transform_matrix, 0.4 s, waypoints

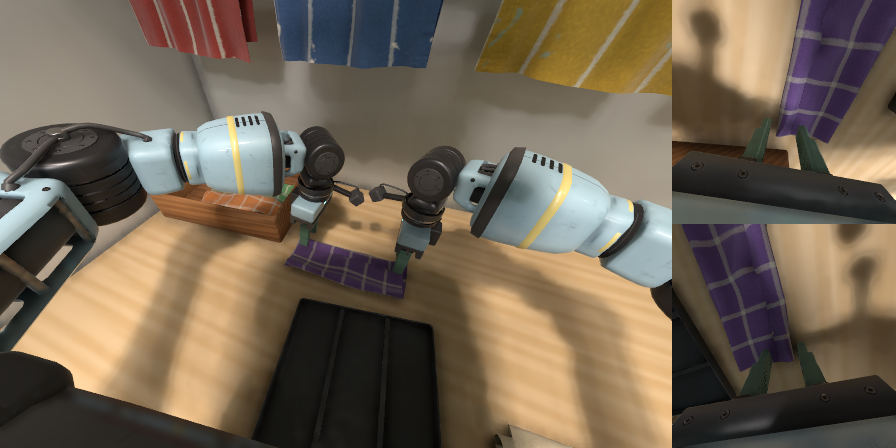R 542 -53 33, -6 8 -100, 99 -13 -7, 36. L 572 159 34, -5 17 -98, -99 14 7, 36. Base. Head 12 45. Camera 215 17 445, 69 15 -71, 21 -98 0
right matrix: 0.139 0.988 -0.064 0.542 0.988 -0.134 0.076 -0.053 0.066 -0.074 -0.995 0.033; gripper: 0.036
left matrix: -0.147 -0.988 -0.051 0.572 -0.976 0.136 0.169 0.159 -0.160 0.074 -0.984 0.034; gripper: 0.036
base: 0.000 0.000 0.000
head: 0.211 0.784

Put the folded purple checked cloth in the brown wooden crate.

right matrix: 0.137 0.990 -0.045 0.547 0.990 -0.135 0.045 -0.051 0.038 -0.050 -0.998 0.055; gripper: 0.039
left matrix: -0.139 -0.989 -0.049 0.577 -0.986 0.134 0.094 0.156 -0.087 0.062 -0.994 0.056; gripper: 0.039
head: 0.209 0.786
